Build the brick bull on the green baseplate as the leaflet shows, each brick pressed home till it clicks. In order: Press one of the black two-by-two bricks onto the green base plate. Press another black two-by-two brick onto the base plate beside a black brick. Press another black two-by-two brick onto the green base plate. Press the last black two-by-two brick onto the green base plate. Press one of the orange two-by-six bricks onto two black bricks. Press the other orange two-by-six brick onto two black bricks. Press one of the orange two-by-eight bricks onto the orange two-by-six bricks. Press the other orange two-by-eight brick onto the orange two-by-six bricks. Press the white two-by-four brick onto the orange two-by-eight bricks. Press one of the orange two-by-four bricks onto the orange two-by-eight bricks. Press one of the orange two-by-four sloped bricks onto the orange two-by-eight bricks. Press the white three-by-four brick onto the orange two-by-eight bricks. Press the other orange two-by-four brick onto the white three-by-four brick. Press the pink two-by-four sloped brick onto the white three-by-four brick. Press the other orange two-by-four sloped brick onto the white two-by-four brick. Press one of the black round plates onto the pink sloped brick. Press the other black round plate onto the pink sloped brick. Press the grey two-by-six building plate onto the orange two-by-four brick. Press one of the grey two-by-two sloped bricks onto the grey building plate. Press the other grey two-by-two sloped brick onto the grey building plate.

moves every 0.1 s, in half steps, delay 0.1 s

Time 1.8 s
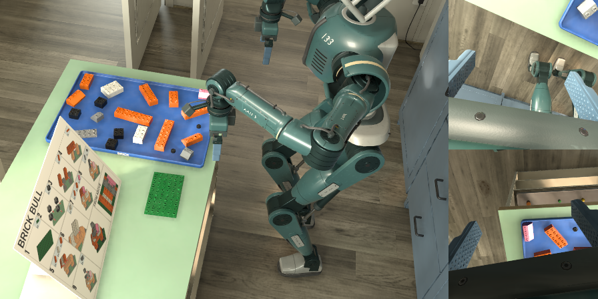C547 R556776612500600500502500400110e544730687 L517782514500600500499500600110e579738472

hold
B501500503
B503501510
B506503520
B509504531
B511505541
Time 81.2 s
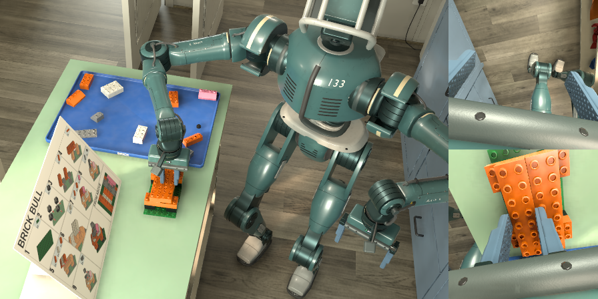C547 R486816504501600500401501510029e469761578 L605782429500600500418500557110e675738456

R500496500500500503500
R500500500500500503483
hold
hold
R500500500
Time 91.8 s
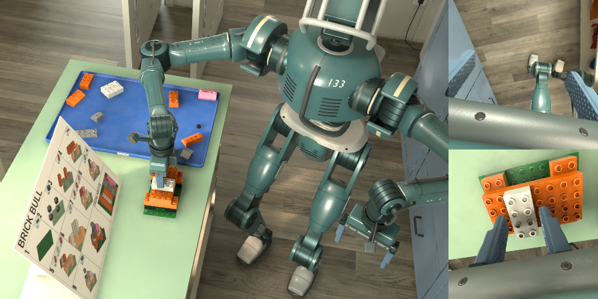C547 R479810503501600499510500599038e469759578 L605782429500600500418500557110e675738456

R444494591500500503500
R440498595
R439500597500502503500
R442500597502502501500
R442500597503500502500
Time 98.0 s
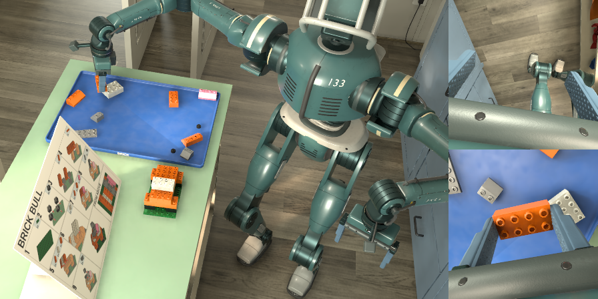C547 R425807591490599497466499594062e488746641 L605782429500600500418500557110e675738456

R560498407498464499500
R560500407498464499500
R562500409498464499500
R562500409501466498500
R560500410501466498500
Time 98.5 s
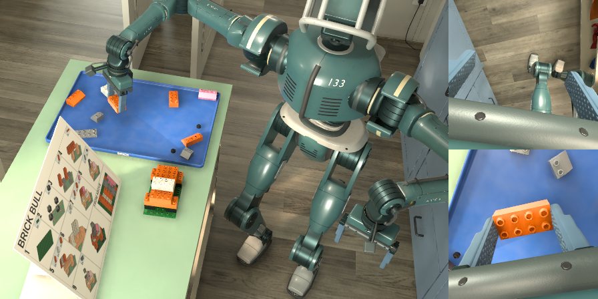C547 R441806568491599493437499578062e483747635 L605782429500600500418500557110e675738456

R562500409500464500500
R560500410498464499500
R560500410498466499500
R562502409500464500500
R563502410500464500500
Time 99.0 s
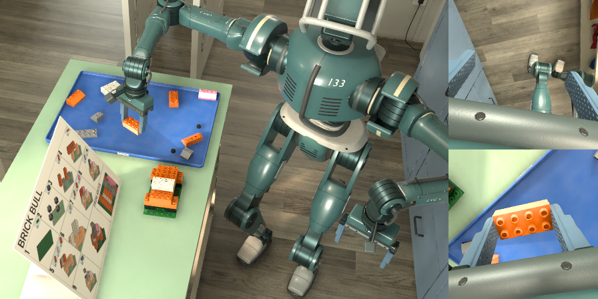C547 R458806544494599491416499554062e475752620 L605782429500600500418500557110e675738456

R563500410498464499500
R560498410498466499500e474510418
R560500410500466500500
R560500410500466500500
R555500421500470500500
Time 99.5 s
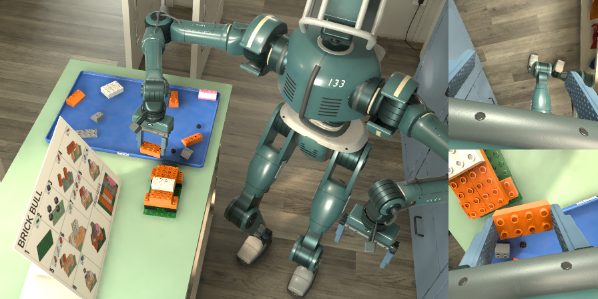C547 R474806520497599490403499524062e468756598 L605782429500600500418500557110e675738456

R544500435500476500500
R525510464498486499500
R508518489
R500514500
hold
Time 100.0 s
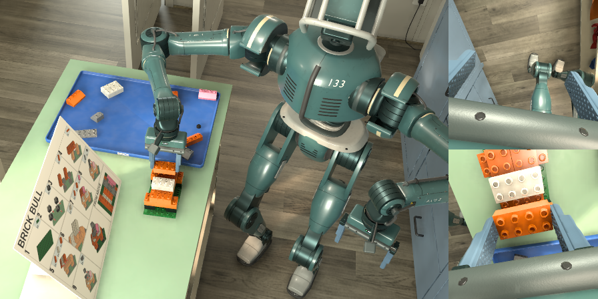C547 R482809509499599489400500510062e468758589 L605782429500600500418500557110e675738456

hold
R501504498
R502508497
R502514497
R501518498
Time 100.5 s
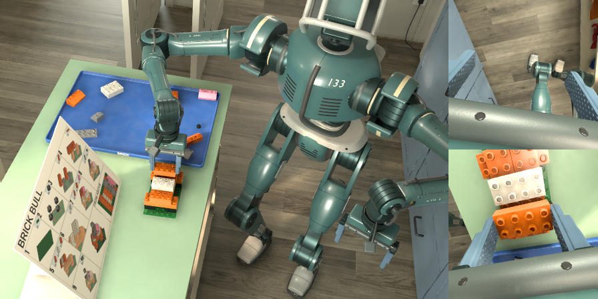C547 R482810509499599489401500510062e468758588 L605782429500600500418500557110e675738456

R500520500
R498518499
R500512497
R500506497
R500504497
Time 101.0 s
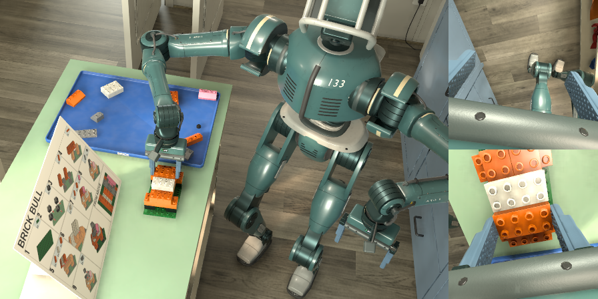C547 R482814508499599489401500510062e468760588 L605782429500600500418500557110e675738456

R500506500
R500508500
R500508500
R500514500
R500520500
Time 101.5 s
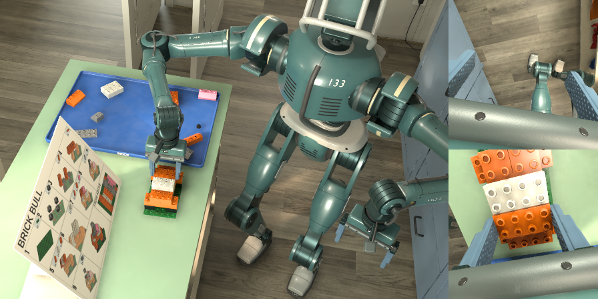C547 R482815508498599489401500510062e468760588 L605782429500600500418500557110e675738456

R500528500
R500532500
R500528500
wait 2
R500514500
R500502500500500500510
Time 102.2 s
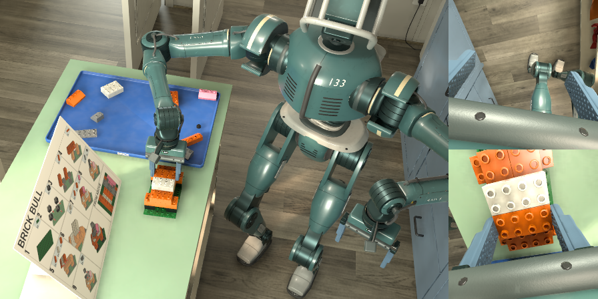C547 R482816508498599488401499510062e468761588 L605782430499600500418500557110e675738456

R500500500500500500508
hold
hold
R500494500
R500476500
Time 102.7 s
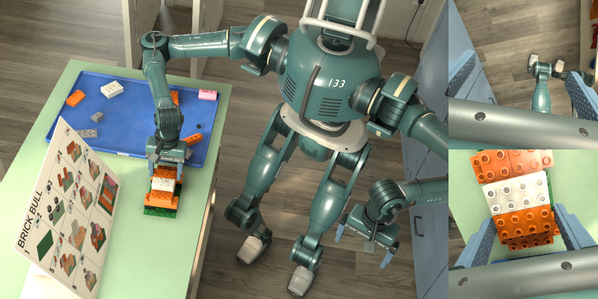C547 R482816508498599488401499510070e468761588 L605782429500600500418500557110e675738456

R496456505500498500500
R470462533503492500500
R443482565506484499505
R427496583507478498500
R425500589508472499500
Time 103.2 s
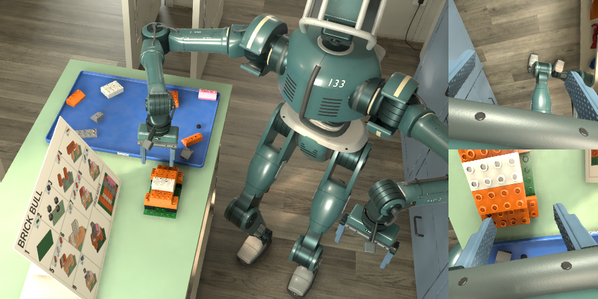C547 R472809519500600491400500500075e469757599 L605782429500600500418500557110e675738456

R425500589510468500500
R424500588512468501500
R422500589510468503500
R422500589509468502500
R422500589509468502500
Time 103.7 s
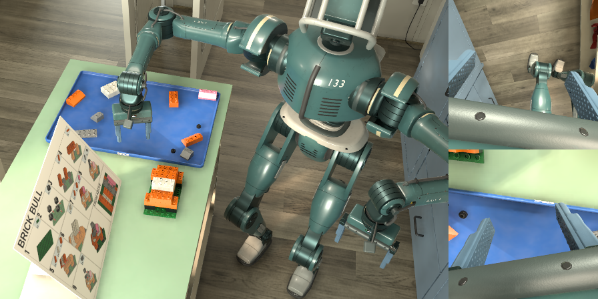C547 R452809543500600499404500471075e473753615 L605782429500600500418500557110e675738456

R424500588510468503500
R422500589510468503500
R424500588509468504500
R421500588508468506500
R422500586508468506500
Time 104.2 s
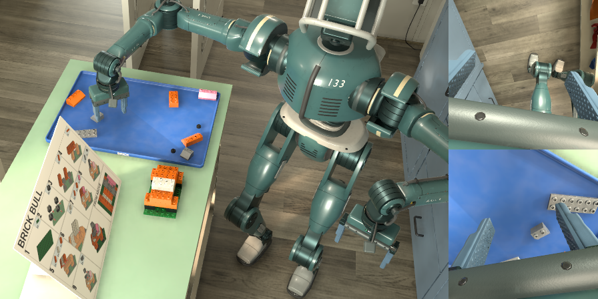C547 R431809566495600506416500445075e476751624 L605782429500600500418500557110e675738456

R422502586509468504500
R421506588508468506500
R422510584508468506500
R422516586508468506500
R426526582507468508500
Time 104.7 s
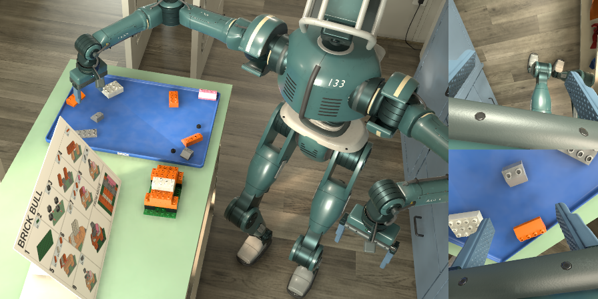C547 R410811588488599511435500424075e477751626 L605782429500600500418500557110e675738456

R428536578506468509500
R447548557505472506500
R466556535504478505500
R485548514502488504500
R495530504
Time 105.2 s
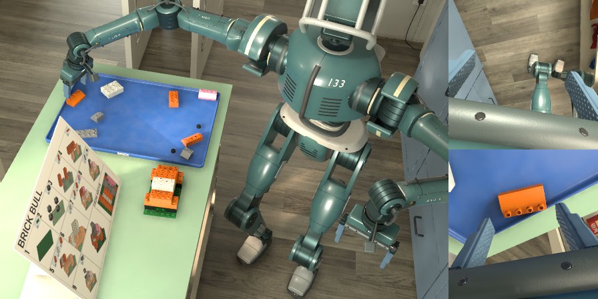C547 R397823602480597511453500412075e476753624 L605782429500600500418500557110e675738456

R500514497
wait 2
R500500500
R500502500
R500508500
R501516498500502500500
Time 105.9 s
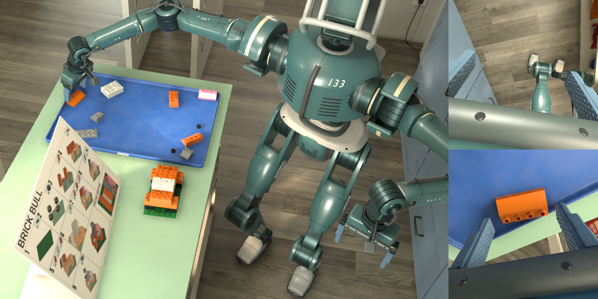C547 R397825601480597511453500412075e476754623 L605782429500600500418500557110e675738456

R501522498
R500524500
R500520500
R500512500
R500506500
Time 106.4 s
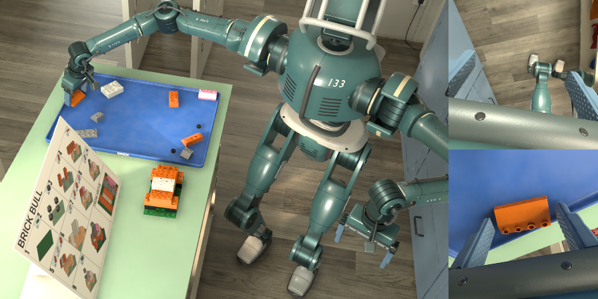C547 R397830601480597511452500412075e476755622 L605782429500600500418500557110e675738456

hold
hold
R500500500500500500460
R500500500500500500460
R500500500500500500460
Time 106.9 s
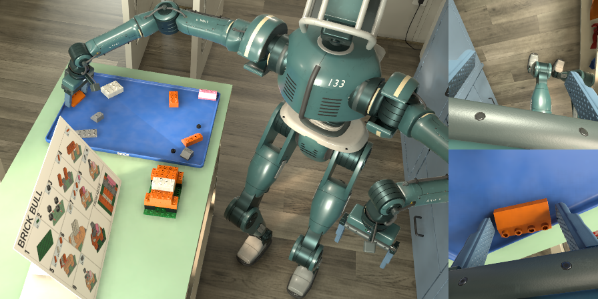C547 R397830601480597511452500412068e475755622 L605782429500600500418500557110e675738456

R500500500500500500460
R500500500500500500490
R500500500500500500490
R500500500500500500490
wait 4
R500470500
R502438497
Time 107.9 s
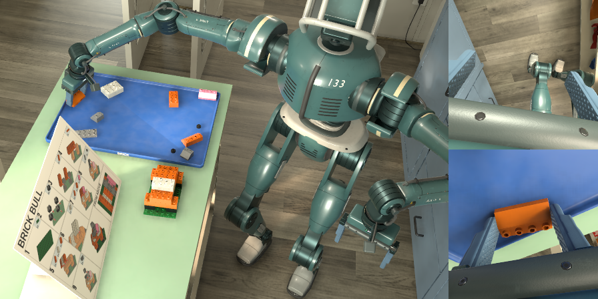C547 R397828601480597511452500412062e476755622 L605782429500600500418500557110e675738456

R516418479500508500500
R533416457500514500500
R548432433500522500500
R559452419500526500500
R565470411500528500500
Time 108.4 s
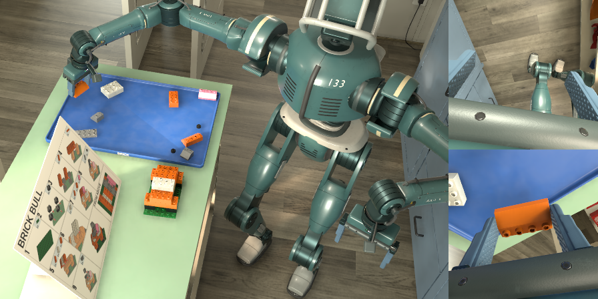C547 R407810589481597514440500420062e477751626 L605782429500600500418500557110e675738456

R567478408500528500500
R568486406500530500500
R568490406498530499500
R570494405498528499500
R571496406500528500500
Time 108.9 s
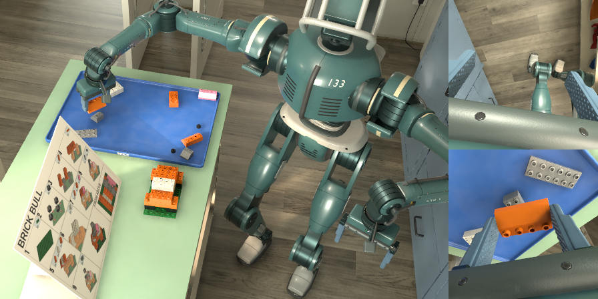C547 R423806567485597518423500436062e475753620 L605782429500600500418500557110e675738456

R568500406500530500500e479510442
R568500406500530500500e481512436
R568500406500528500500e483516430
R571502406498528499500
R571502406498530499500
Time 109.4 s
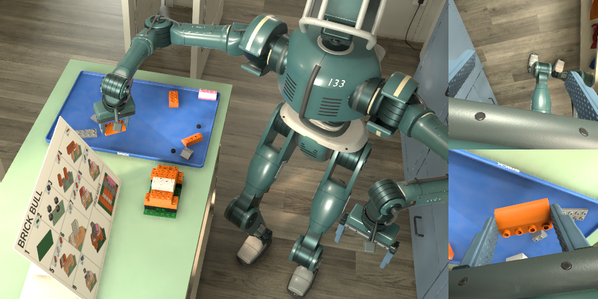C547 R444805540491597521408500461062e469758600 L605782429500600500418500557110e675738456

R570500405500530500500
R570500405500528500500e497498415
R570500405499528502500e500478414
R568500406499528502500e505472414
R570500408497530500500e510472410
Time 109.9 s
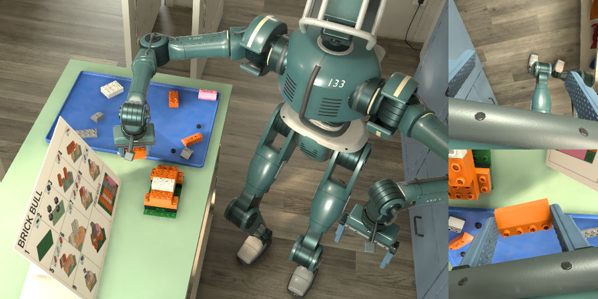C547 R463805515497597523401500486062e469756577 L605782429500600500418500557110e675738456

R570502408498530499500e518478410
R567500408498528499500
R559500419499522502500
R550502435499518502500
R528510463
